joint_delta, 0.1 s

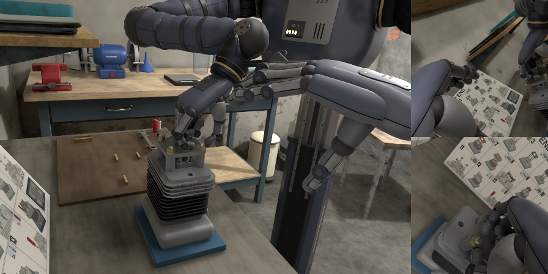R joints 73 17 -89 109 37 -102 103, 490 -6 1054, 0 0 -100, 96 -27 0, 11, tips 17 28 107, 18 66 107, 6 43 74, -10 40 65, -22 40 58. L joints 51 36 -27 64 120 -87 -74, 594 196 1166, 3 -65 -76, -4 76 -65, 96, tips 15 12 123, 21 -106 124, 4 -107 125, -13 -107 121, -28 -103 103. Torso joints 841. Base. Camera 895 335 1286, -72 -58 -36, -65 76 7

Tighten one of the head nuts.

R501501499501500504496501t500500500i500500500m500500501r500500501l501500501 Lt500499501i500500500m500501500l500498500
